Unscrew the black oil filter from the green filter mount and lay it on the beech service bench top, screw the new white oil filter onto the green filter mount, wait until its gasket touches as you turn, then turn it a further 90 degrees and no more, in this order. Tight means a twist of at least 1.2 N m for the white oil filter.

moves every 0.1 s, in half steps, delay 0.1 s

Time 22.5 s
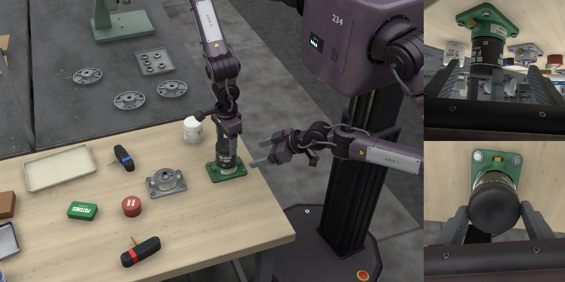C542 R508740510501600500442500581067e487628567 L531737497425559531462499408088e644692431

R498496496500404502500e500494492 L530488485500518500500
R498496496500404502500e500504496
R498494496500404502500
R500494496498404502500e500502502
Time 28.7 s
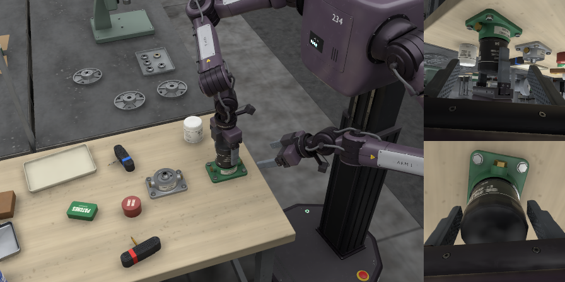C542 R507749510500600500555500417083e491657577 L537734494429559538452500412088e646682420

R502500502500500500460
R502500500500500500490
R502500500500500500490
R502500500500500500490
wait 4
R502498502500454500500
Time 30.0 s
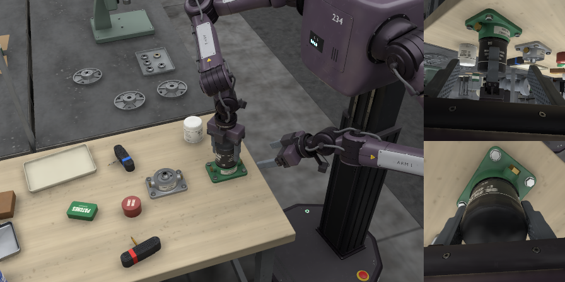C542 R507749509500600500591500458067e490654576 L537734494429559538452500412088e646681420

R500496502500394500500e492474488
R500496502500394500500
R500496502500394500500
R500496502500394500500
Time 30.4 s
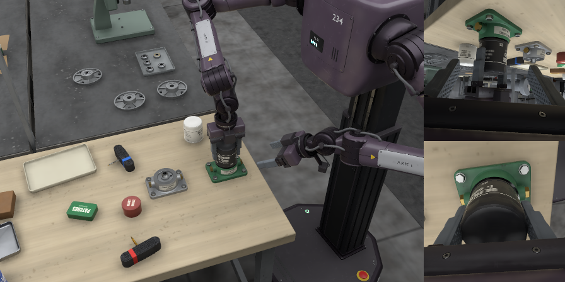C542 R507749509500600500593500538067e489649574 L537734494429559538452500412088e646681420

R500494502500394500500e494474486
R500494502500392500500
R500494502500392500500
R500494500502394500500
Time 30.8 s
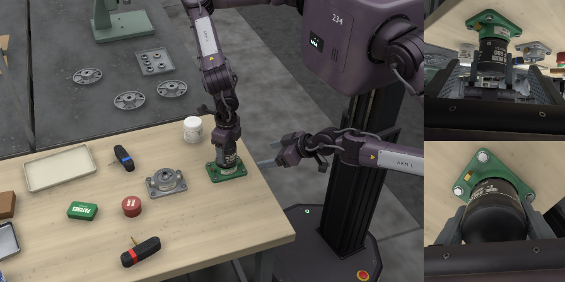C542 R507749510500600500535500594067e488645572 L537734494429559538452500412088e646682420

R500494500502394500500e494470480
R500492500500394502500
R500492500502394502500
R500492500502394502500e496470480
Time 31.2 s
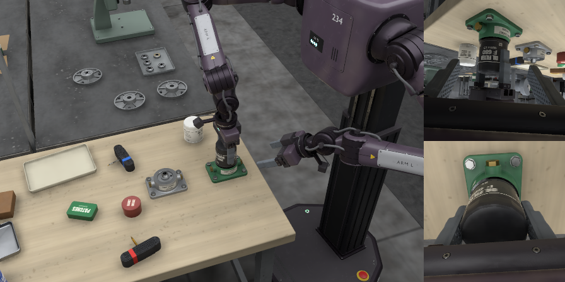C542 R507749510500600500455500589067e487640569 L537734494429559538452500412088e646682420

R500492500500394502500e498470482
R500492500500394502500e500486492
R500490500500394502500e500494496 Le498504498
R500490500500392502500e500498500 Le498500498
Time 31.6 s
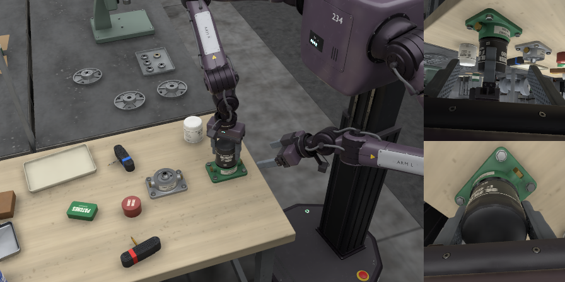C542 R507749510500600500404500528067e487635566 L537734494429559538452500412088e646682420

R500490500500392502500e500496498 L502498502e496498500
R500490500500394502500e500498500 Le496500498
R500490500500394502500e500494500
R500488500500394502500e500494500
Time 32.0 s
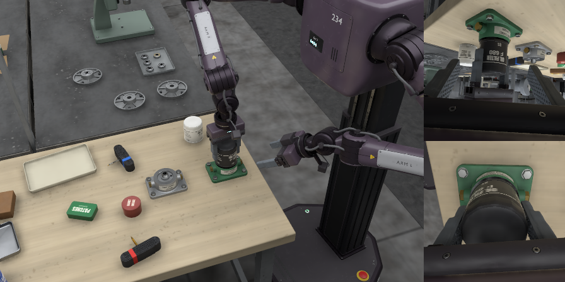C542 R507749510500600500414500449067e487635566 L537734494429559538452500412088e646681420

R500488500500394502500e498486494
R502488500500394502500
R502488500500402502500
R502488500500440502500
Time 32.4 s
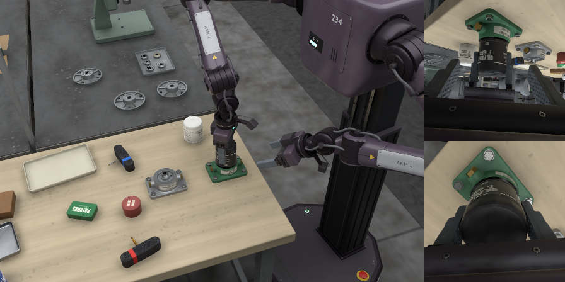C542 R507749510500600500479500402067e487633564 L536734494429559538452500412088e646681420

R502488500500480502500
hold
hold
R502492500
R502496500500500502515
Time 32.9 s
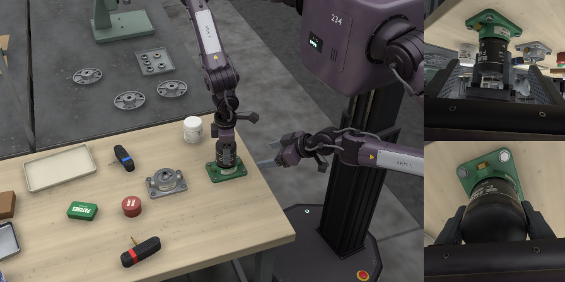C542 R507749510500600500506500400067e487631563 L536734494429559538452500412088e646681420

R502498500
hold
hold
hold
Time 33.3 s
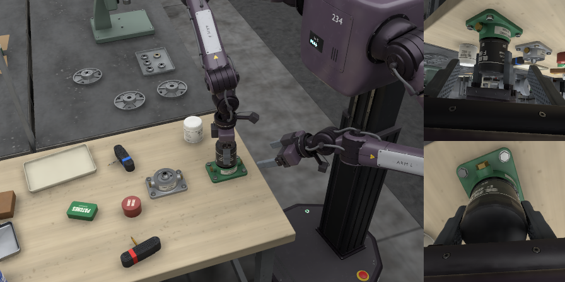C542 R507749510500600500506500400067e487631562 L537734494429559538452500412088e646681420

R502500504500500500500
R502500504500506500500
R502500504500544500500
R502500504500584500500
